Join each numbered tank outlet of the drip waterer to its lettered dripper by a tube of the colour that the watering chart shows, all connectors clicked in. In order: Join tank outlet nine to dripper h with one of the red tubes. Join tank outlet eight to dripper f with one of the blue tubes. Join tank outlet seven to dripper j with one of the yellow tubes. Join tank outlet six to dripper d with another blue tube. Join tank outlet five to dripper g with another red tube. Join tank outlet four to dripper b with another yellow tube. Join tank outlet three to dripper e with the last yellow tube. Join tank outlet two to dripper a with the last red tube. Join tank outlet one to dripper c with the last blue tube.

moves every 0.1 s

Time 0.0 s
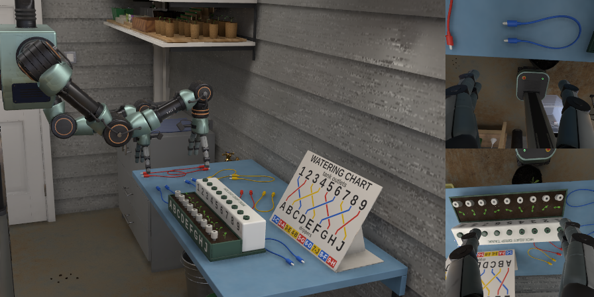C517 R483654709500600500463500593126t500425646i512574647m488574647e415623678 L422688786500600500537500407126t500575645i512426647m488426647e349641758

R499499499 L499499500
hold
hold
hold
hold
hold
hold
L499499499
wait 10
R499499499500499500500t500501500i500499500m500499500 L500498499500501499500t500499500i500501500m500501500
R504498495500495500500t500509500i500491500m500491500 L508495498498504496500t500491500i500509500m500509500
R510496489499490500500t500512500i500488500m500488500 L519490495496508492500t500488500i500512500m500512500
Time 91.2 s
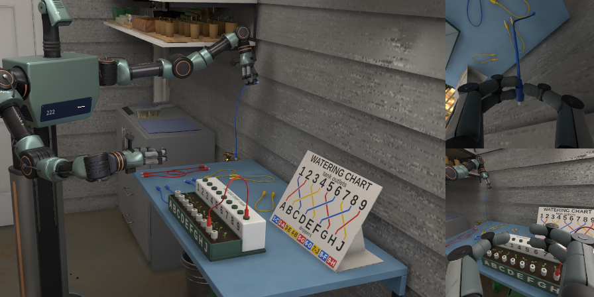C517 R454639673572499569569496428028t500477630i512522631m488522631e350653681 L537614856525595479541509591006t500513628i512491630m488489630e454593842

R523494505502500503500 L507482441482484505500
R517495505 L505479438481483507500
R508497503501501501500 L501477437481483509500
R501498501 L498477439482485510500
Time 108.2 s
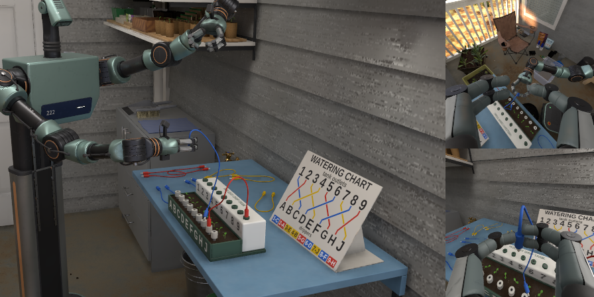C517 R478634687571507570570490430006t500487629i512509630m488511631e368639688 L484558701467560427409500541028t500523629i512478630m488478630e447572774

R498493500 L502504501497500501500
R498488500 L506509501494499501500
R499482501 L509516501490499501500
R498476501500499501500 L509522503487499501500
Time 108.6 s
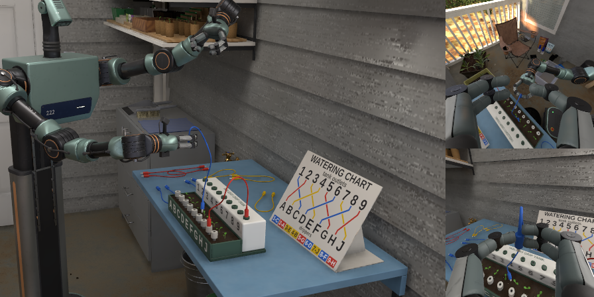C517 R477631687571507570570490430006t500487629i512509630m488511631e368639687 L486562701467553422408502540028t500523629i512478630m488478630e450580775

R496465501498497504500 L509527506485499501500
R493456501495495507500 L506528508485498501500
R490445500492493512500 L504528509485496501500
R488441500491494517500 L501527510485494501500
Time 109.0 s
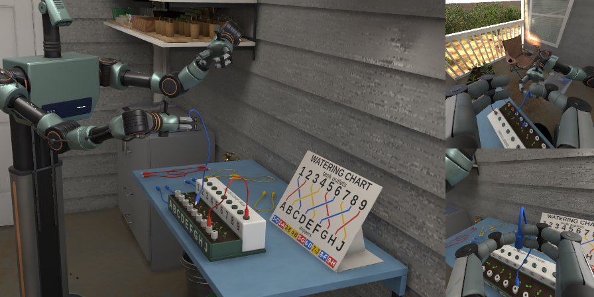C517 R476615687565518574575493435006t500487629i512509630m488511630e372629684 L490573703470536412407509536028t500523629i512478630m488478630e454605781

R490435501490498519500 L500528512485492502500
R495435504490504518500 L498530514487492503500
R500435509490509515500 L497533518489492503500
R503435511490512513500 L496539520492492504500
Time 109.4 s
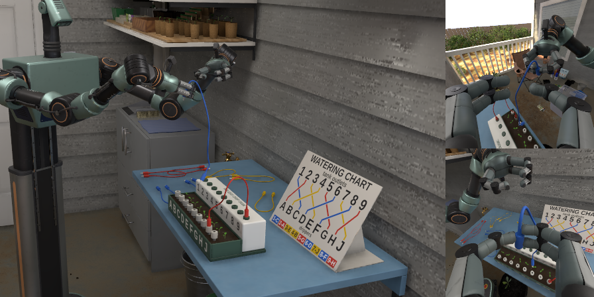C517 R474589688560543567573504432006t500487629i512509630m488511630e378604682 L491585709480518404403511523028t500523629i512478630m488478630e452629794

R502436513491515511500 L496545523495492505500
R501437512492518509500 L495547524498493505500
R498437512493520507500 L491547523500493505500
R495437511494520505500 L488542520500495505500
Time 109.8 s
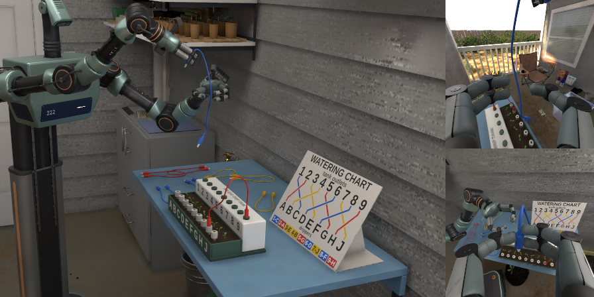C517 R476564693566559547555505416006t500487629i512509630m488511630e379580688 L490604718490513401401504511028t500523629i512478630m488478630e445645814

R492441511495520502500 L488533516501496504500
R491447510496519500500 L490523511501498503500
R492461507498515500500 L493511505
R493472504499511499500 L497503500
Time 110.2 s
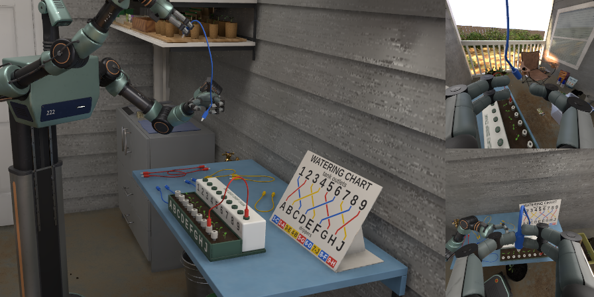C517 R474543697574562525532501405006t500487629i512509630m488511630e376563696 L486615724493513401400500507028t500523629i512478630m488478630e440649825

R495486501
hold
hold
hold
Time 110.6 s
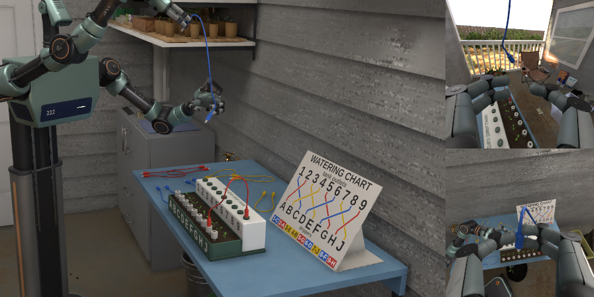C517 R473540697576562521527500404006t500487629i512509630m488511630e375561697 L487615723493514401400500507028t500523629i512478630m488478630e440649825

hold
hold
R496500501 L498498500
L499498500
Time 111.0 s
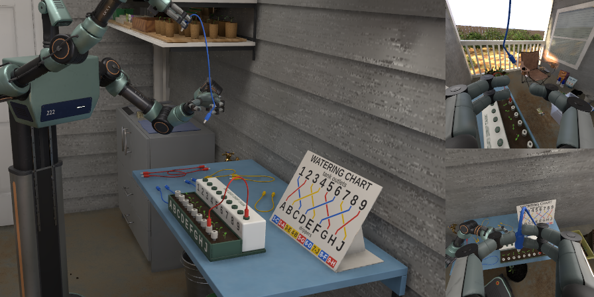C517 R473539697576562521527500404006t500487629i512509630m488511630e375561697 L487615723493514401400500508028t500523629i512478630m488478630e440649825

R496500500
hold
hold
hold
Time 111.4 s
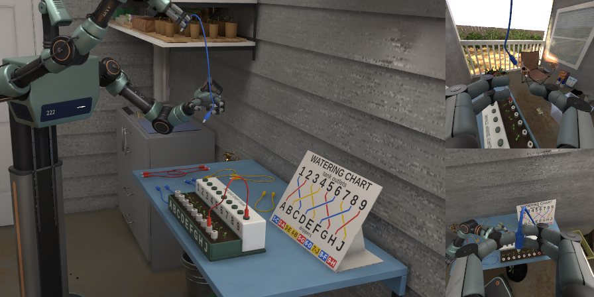C517 R473540697576562521527500404006t500487629i512509630m488511630e376562697 L487615723492514401400500508028t500523629i512478630m488478630e440649825

hold
hold
hold
hold
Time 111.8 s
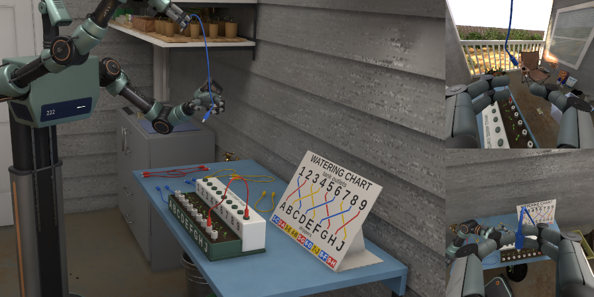C517 R473540697576562522527500404006t500487629i512509630m488511630e376562697 L487615723493514401400500508028t500523629i512478630m488478630e440649825

R497502500 L498501499
R497507500e498504501 L498506499e500508497
R497514500e497510501 L498513500e501516497
R497520500e497516501 L499520500e501523498
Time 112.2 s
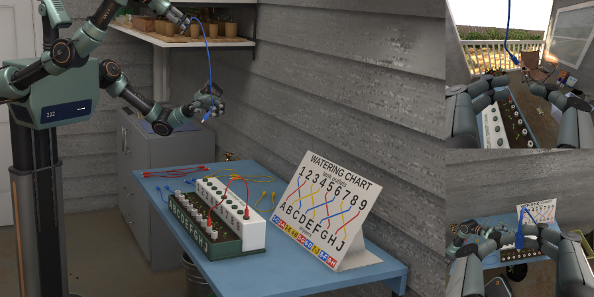C517 R473543697575562522527500404006t500487629i512509630m488511630e376565697 L487618723493514401400500507028t500523629i512478630m488478630e440652825

R497525499e501526500 L499524500e499525498
R498530499e505534498 L498529500e497526499
R497528500e504530499 L498527500e498525499
R497525501e501525500 L498525500e499524498
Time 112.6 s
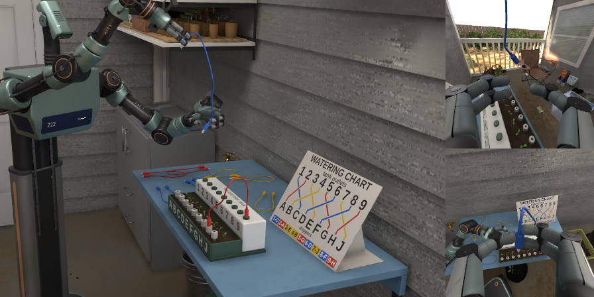C517 R473554697575562522527500404006t500487629i512509630m488511630e377578696 L487629723493514401400500508028t500523629i512478630m488478630e439662825

R497521501e499520501 L498522500e500524497
R497521500e498519501 L498520500e500523497
R497521500e499519500 L498521500e500523497
R497522499e499521500 L498521500e500522498
